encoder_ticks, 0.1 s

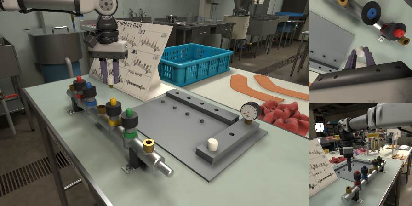R joints -78 97 91 110 83 87 116, 670 178 118, -1 0 -100, -52 85 0, 25. Torso joints 685. Base. Camera 262 -335 351, 70 56 -45, 63 -78 1
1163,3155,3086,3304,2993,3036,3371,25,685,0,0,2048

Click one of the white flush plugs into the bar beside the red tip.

1087,3160,3078,3297,2988,3046,3453,12,685,0,0,2048
